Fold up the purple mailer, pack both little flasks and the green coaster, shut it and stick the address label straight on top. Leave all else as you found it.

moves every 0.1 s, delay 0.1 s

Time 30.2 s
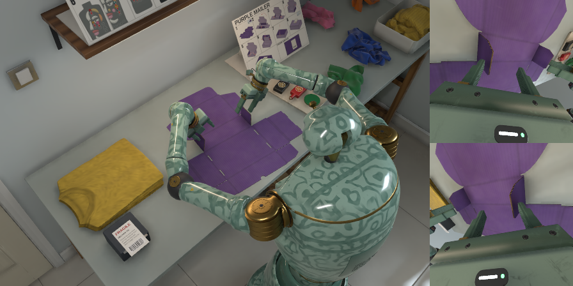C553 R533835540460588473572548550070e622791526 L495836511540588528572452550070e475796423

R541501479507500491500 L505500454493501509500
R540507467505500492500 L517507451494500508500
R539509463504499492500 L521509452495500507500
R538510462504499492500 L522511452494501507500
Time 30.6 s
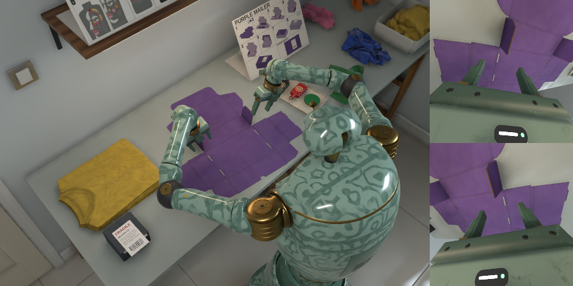C553 R553833535475596484579529554070e637787529 L492834492524596517578471555070e468792411

R538510462504500492500 L523511451494501507500
R538510462504500492500 L522510452494500506500
R538510462504499492500 L522510452494500506500
R538510462504499492500 L523511451494500506500
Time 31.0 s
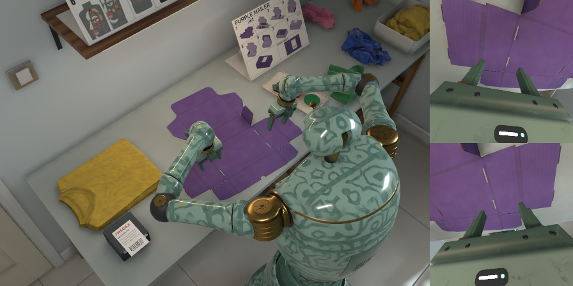C553 R569837520486599492581516556070e649785528 L502838471513599510581484556070e465791400

R535509464503500493500 L522510455494500506500
R522505478502500495500 L514506472
R508502492 L505502489498501501500
R501501498
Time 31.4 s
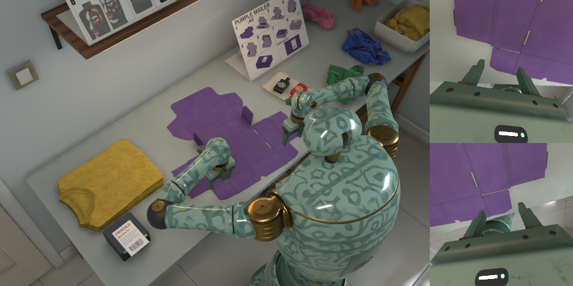C553 R582841506495600498582505557070e654784528 L509842454504600504582494557070e463790394

hold
hold
hold
hold
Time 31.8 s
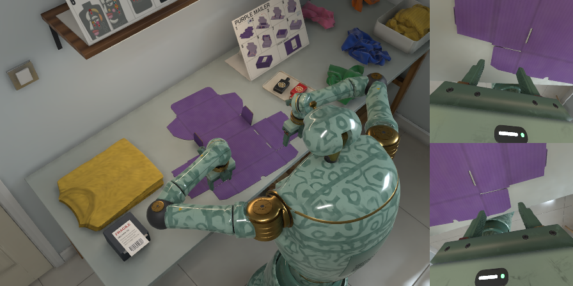C553 R583841506496600497582505557070e654784528 L510842454504600503582495557070e463790394

R499500499
hold
hold
hold
R498511498 L502512501
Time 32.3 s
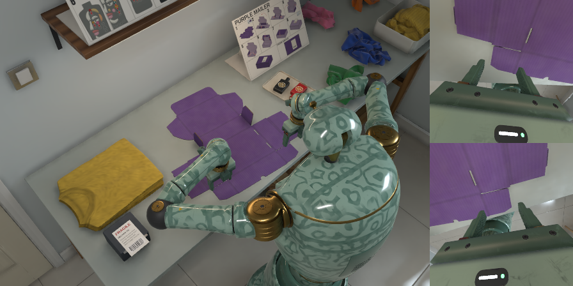C553 R582841506496600497582505557070e654784528 L510842454504600503582495557070e463790394

R496523496 L504524501
R495527496 L504528501
R497524497 L503524501
R499518498 L502518500
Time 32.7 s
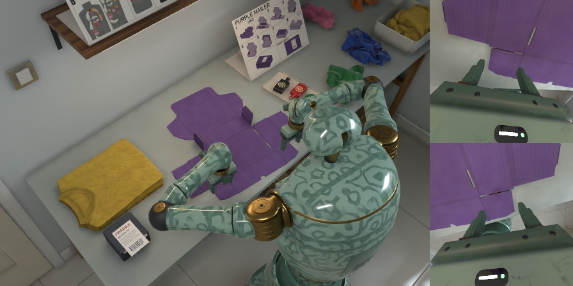C553 R581849505496600497582505557070e652789527 L511851454505600502582495557070e464795395

R499512499500500501500 L502512500
R499508499 L501508500e503509499
R498506498 L501506501
R496504497 L504503502
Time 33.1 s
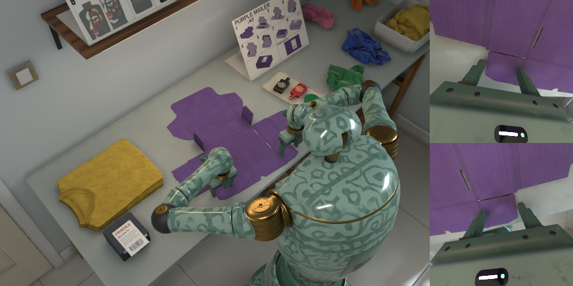C553 R580855504496600497582505557070e651793527 L511856454505600503582495557070e466799395

R495502496 L506502504
R495501496 L506502504
L505501503
R497498497 L505499503
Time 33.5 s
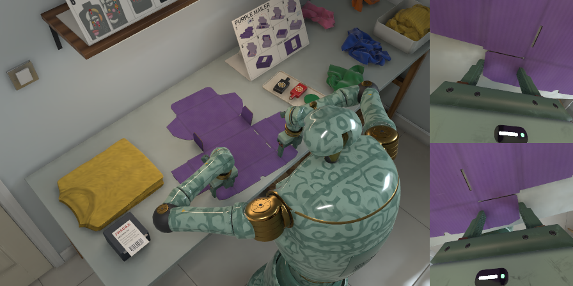C553 R579857504497600498582504557072e649794527 L512857455503600502582496557072e466800396

R497496497 L505496503
R497493497 L505493503
R496490496 L505491502
R496487496498499503500 L506488502503500497500
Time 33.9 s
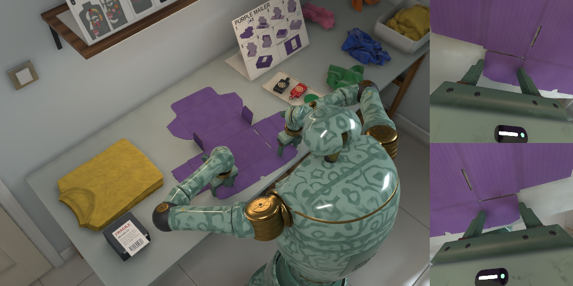C553 R579856504497600498582503557072e649793527 L512856455503600502582497557072e466799397

R495484495496499505500 L507484503504500495500
R493481494495500506500 L509480505504500494500
R491479493495500507500 L511479506505500493500
R489480491495500507500 L513480508505500493500
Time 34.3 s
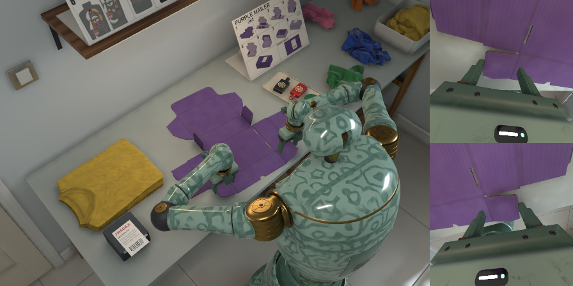C553 R578850503494600496582507557072e651790528 L513851456506600504582493557072e465796396

R489482491496500506500 L513482508504500494500
R498493497 L503492501
R510505505 L492505493502500497500
R515519509 L486519489
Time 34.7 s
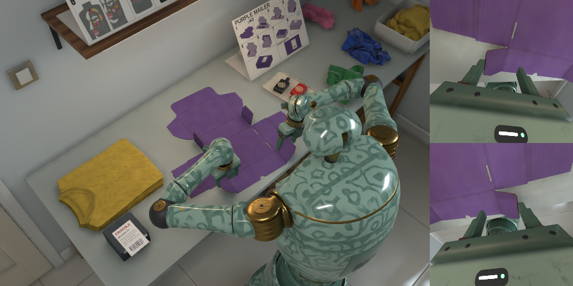C553 R575842501487599491581516557070e652787528 L516843458512599509581485556070e464793396

R514528509 L486528489
R509520506 L491521494
R503507502
hold
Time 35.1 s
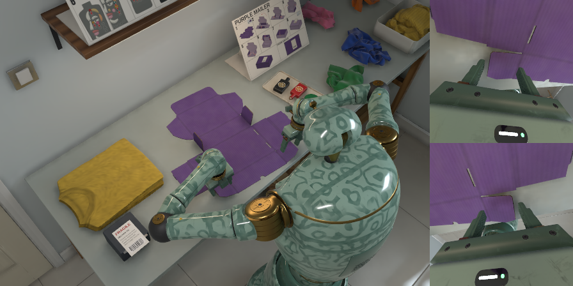C553 R581851505486599490581517556070e659792525 L511852454515598510581482556070e464798387

hold
R496505496 L505505504
R492508493500501500500 L509508508
R491499494 L509499507
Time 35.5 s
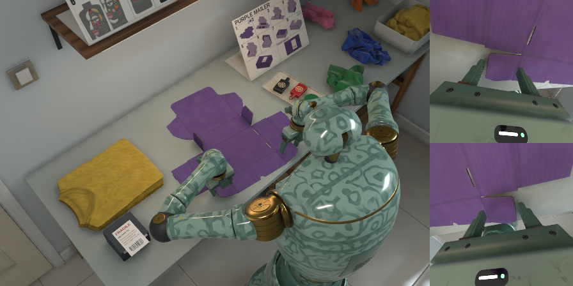C553 R580853504486599490581517556070e658793525 L512854455514598510581482556070e465798388

R493485495 L508486506500501500500
R488476491 L514477508
R481475487499500501500 L519474512
R477477484497500504500 L523477516502500496500
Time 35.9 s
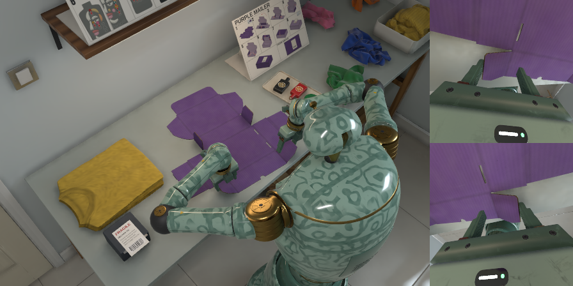C553 R576848502486599491581516556071e653791527 L515849458514599510581483556070e465797394

R475480483495500507500e486501502 L525480517505500493500
R477485483492500511500 L524485515508500489500
R478490484490500514500 L523490514510500486500
R479496485489500516500 L521496514511500484500e505523488
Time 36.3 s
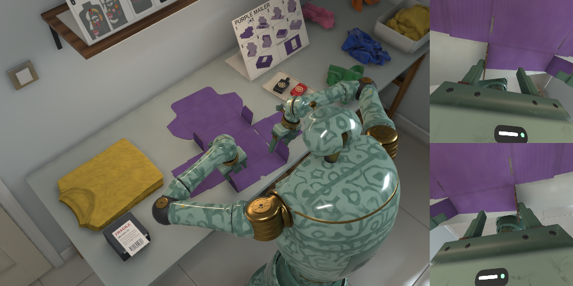C553 R565839494474595482578531554070e647790528 L526840465526595518578469554070e466796401

R480501486490500516500 L520501513511500484500
R483506487490500516500 L518507512511500484500
R486510489489500516500 L515511510511500485500
R490512492489500516500 L510513506511500485500
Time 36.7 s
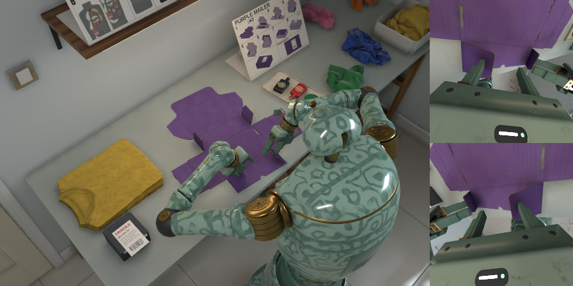C553 R557840488454583468568556547070e651800525 L535841471547582532568443547070e468806395

R494512495490500515500 L506512504510500485500
R496511497493501511500 L504511502507500490500
R498510498496501506500 L502510501504500495500
L501506500502500498500
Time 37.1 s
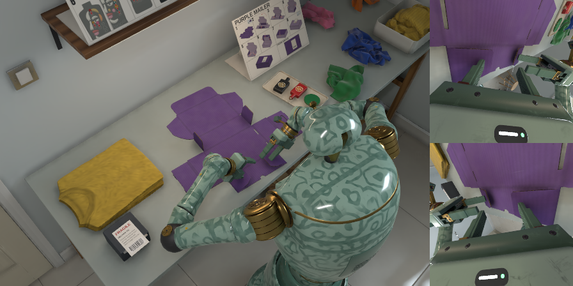C553 R554845486440568459556573539070e658809519 L537846473560568541556427539070e472815386

R501501500 L500501499
R503492502502500497500 L498493498498499503500
R506484504504500493500 L495485496495500506500
R510481506507500490500 L490480493493500510500
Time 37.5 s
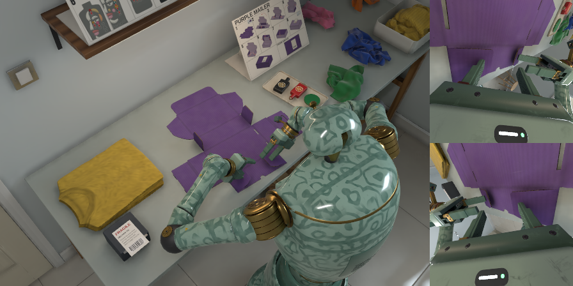C553 R555844487441570459558572540070e659809519 L537845473559570541557428540070e472815385

R514481509509500488500 L486480490491500512500
R520484514510500486500 L481484486490500514500
R525488517510499485500 L476487483490500515500
R529485520509499486500 L471485480491500514500
